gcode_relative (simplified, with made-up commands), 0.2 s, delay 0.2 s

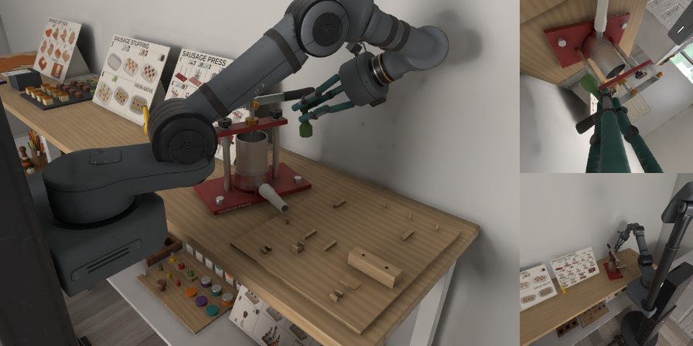R 563 -39 227, -19 80 -56, -95 -29 -8, 21. Base. Camera -152 -612 546, 62 62 -47, 71 -71 0

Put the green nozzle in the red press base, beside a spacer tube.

G91 G1 X5.6 Y15.0 Z-39.3 A0.2 B0.4 C-0.1 S0.2
